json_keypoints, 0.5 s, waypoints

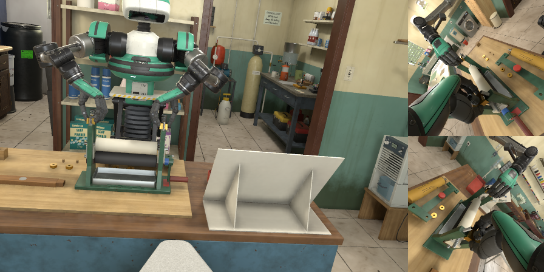R 575 -131 261, 15 -1 -99, -1 100 -1, 22, tips 15 31 123, 21 68 125, 4 68 125, -12 66 122, -27 67 109. L 574 122 264, 14 -1 -99, 11 99 1, 22, tips 16 -30 124, 22 -67 125, 5 -66 125, -12 -63 122, -27 -64 109. Base. Camera 1789 88 630, -94 14 -31, 11 99 12
{"right": {"points": [556.7, -130.5, 379.9, 574.8, -152.1, 261.4, 574.4, -110.5, 261.0], "thumb": [14.8, 31.1, 123.4], "index": [20.8, 67.7, 124.9], "middle": [4.2, 67.8, 124.6], "ring": [-12.1, 65.8, 122.0], "little": [-27.0, 67.0, 109.4]}, "left": {"points": [556.7, 122.7, 382.8, 576.1, 142.6, 264.3, 571.5, 101.3, 263.9], "thumb": [15.8, -29.9, 123.7], "index": [21.8, -66.8, 125.2], "middle": [5.0, -66.0, 124.7], "ring": [-12.5, -63.0, 121.8], "little": [-27.3, -64.1, 109.5]}, "base": [0.0, 0.0, 0.000]}

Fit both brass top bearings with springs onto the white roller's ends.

{"right": {"points": [562.0, -130.2, 380.2, 570.8, -144.3, 260.6, 570.5, -117.4, 260.5], "thumb": [16.1, 58.2, 112.4], "index": [20.0, 50.2, 119.2], "middle": [3.9, 60.9, 122.2], "ring": [-11.2, 60.2, 120.6], "little": [-27.1, 67.1, 109.3]}, "left": {"points": [563.6, 122.2, 382.9, 572.4, 135.5, 263.3, 569.4, 109.1, 263.1], "thumb": [16.5, -58.9, 111.7], "index": [20.5, -47.0, 118.3], "middle": [4.2, -59.0, 121.4], "ring": [-11.9, -57.8, 120.1], "little": [-27.4, -64.1, 109.5]}}
